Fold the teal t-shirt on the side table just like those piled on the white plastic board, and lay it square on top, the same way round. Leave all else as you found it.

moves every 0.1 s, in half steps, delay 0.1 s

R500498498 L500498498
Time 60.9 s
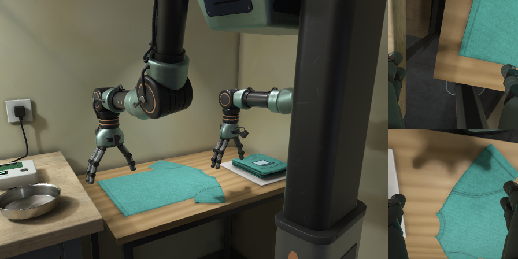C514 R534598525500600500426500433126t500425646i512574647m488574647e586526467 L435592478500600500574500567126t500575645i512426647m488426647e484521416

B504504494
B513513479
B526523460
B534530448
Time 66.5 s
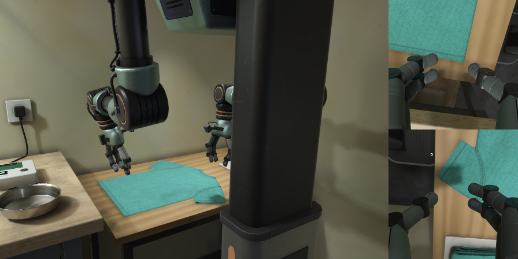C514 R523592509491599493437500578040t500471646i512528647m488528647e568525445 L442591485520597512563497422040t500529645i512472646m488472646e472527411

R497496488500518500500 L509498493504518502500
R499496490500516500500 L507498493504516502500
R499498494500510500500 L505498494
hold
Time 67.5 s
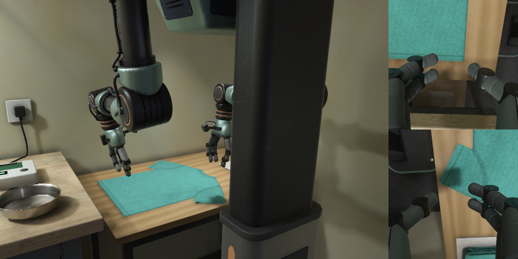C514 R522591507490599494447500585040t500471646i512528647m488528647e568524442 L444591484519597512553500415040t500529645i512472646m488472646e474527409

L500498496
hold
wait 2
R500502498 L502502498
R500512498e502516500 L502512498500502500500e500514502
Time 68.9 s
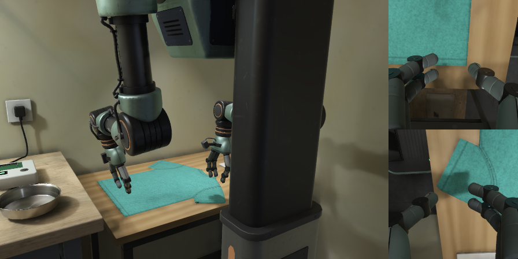C514 R522607507490599494447500585040t500471646i512528647m488528647e568539442 L444607484519597512552500415040t500529645i512472646m488472646e474541409

R502542500e502544502 L500540498e500544500
R500542500e500544502 L500542498e500544500
R500536498e500544500 L500536498e502544500
R500520498e498536498 L500522498e502536500
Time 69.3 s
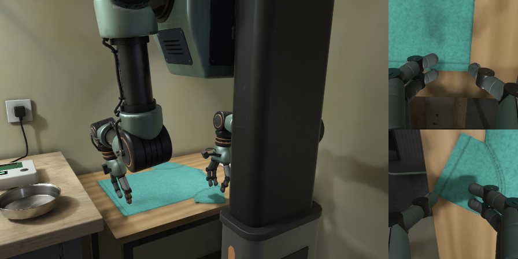C514 R522616507490599494447500585040t500471646i512528647m488528647e568548442 L444616483519597512552500415040t500529645i512472646m488472646e474550409

hold
hold
hold
hold
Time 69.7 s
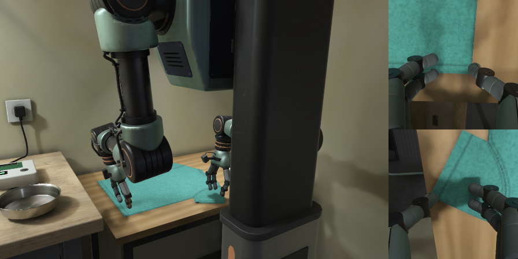C514 R522619507490599494447500585040t500471646i512528647m488528647e568552442 L444619483519597512552500415040t500529645i512472646m488472646e474555409

hold
R500504498 L502502500
R502508498502500502500 L502506500502500502500
R502512498504500502500 L502510500502500504500
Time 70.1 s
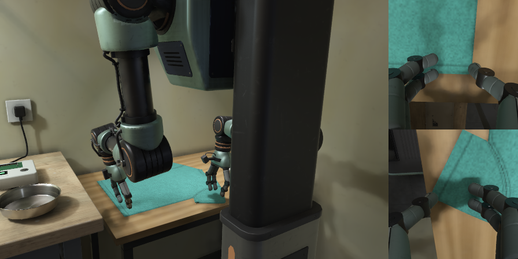C514 R522620507490599494447499585040t500471646i512528647m488528647e568552442 L444620484519597512552500415040t500529645i512472646m488472646e474555409

R502514498 L502514498502500504500
R500516498504500500500 L502514500502500504500
R500516500506500501500 L502514500502498504500
R500514500 L502514502502498504500
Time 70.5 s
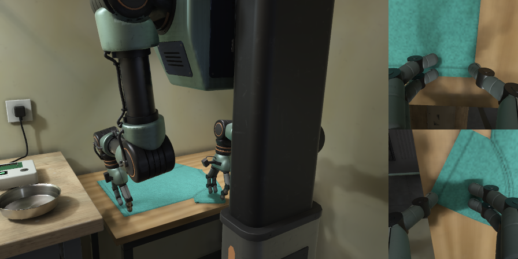C514 R522623507489599497447497585040t500471646i512528647m488528647e569552441 L444623484516598513552503415040t500529645i512472646m488472646e476555409

R502514498504500502500 L502514500504500504500
R502512498504500502500 L502510500
R502510498 L502508500502500502500
R502508500502500500500
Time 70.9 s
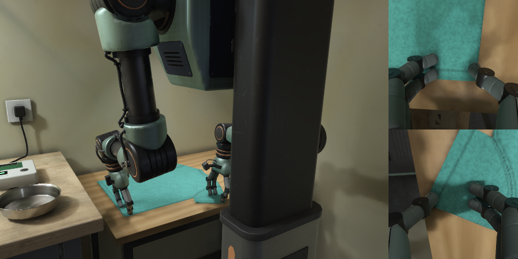C514 R522625507488599499448494585040t500471645i512528647m488528647e569552441 L444625484514598514552505415040t500529645i512472646m488472646e476554409

L500504500
hold
Lm500500501
Rt500503501i500496500m500496500 Lt500497501i500503501m500503501
Rt500504500i500495500m500495500 Lt500496500i500504500m500504500
Ri500495500m500495500 Lt500495500i500505500m500505500
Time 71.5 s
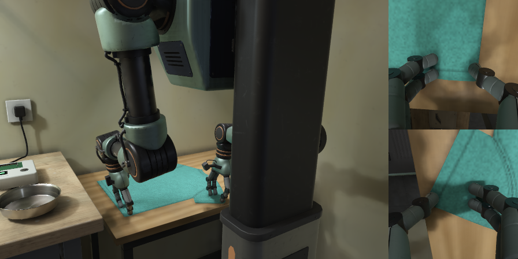C514 R522625507488599499448495585037t500472645i512526647m488526647e569552441 L444625484514598514553505415039t500529646i512473647m488473647e476554409

Rt500504500i500495500m500495500 Lt500495500i500505500m500505500
Rt500504501i500495500m500495500 Lt500495500i500505500m500505500
Ri500495500m500495500 Lt500495500i500505500m500505500
Rt500504501i500495500m500495500 Lt500495500i500505500m500505500
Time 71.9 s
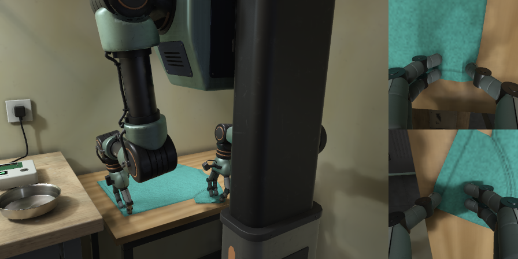C514 R523625507488599499448494585027t500476645i512520647m488521647e569552441 L444625484514598515553505415029t500524646i512479647m488477646e476554409

Rt500504500i500495500m500495500 Lt500495500i500505500
Rt500505500i500495500m500495500 L502504498t500495500i500505500m500504500
Rt500505500i500495500m500494500 Lt500495500i500505500m500504500
Ri500495500m500494500 Lt500495500i500505500m500504500
